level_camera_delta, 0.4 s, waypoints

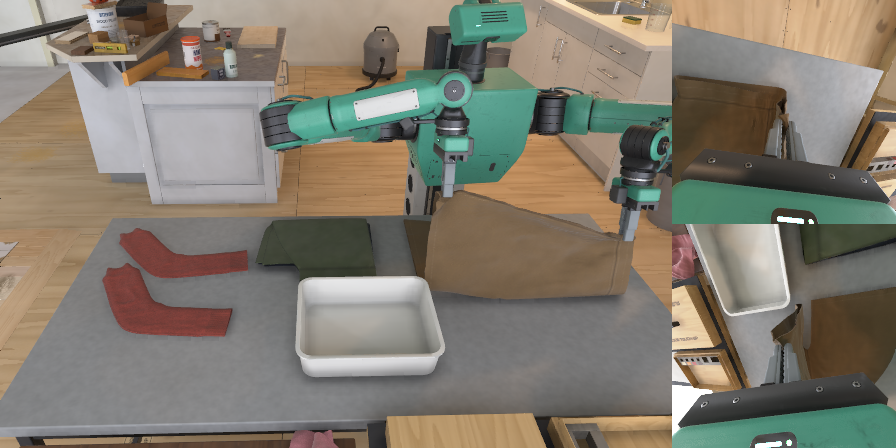R 239 535 942, 1 97 -25, -1 25 97, 2. L 663 653 954, 1 97 -25, 1 -25 -97, 8. Base. Camera 815, 0 55 83, 100 -1 0

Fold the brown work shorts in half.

R500500483500499500501 L499500485500499499498 B486505497
